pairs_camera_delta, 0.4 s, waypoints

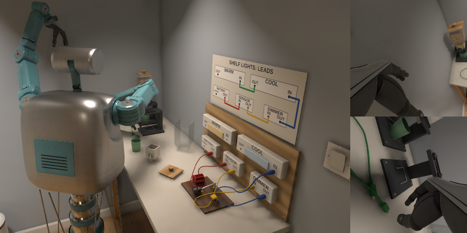R -240 68 1663, 28 96 1, 73 -22 65, 13, tips 16 27 124, 16 67 125, 6 43 74. L -688 -433 1549, 0 94 34, -21 33 -92, 96, tips 15 12 123, 21 -106 124, 4 -106 125. Base. Camera 706, 0 -94 -34

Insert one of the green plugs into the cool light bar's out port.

R: position x=-9 y=+5 z=+21 rotation rx=+0.5 ry=+1.6 rz=+0.5 grip=-1 thumb thumb_x=+0 thumb_y=+0 thumb_z=+0 index index_x=-1 index_y=+0 index_z=+0 middle middle_x=+0 middle_y=+0 middle_z=+0 | L: position x=+0 y=+0 z=-1 | base forward=+0 left=+0 turn_left=+0.0
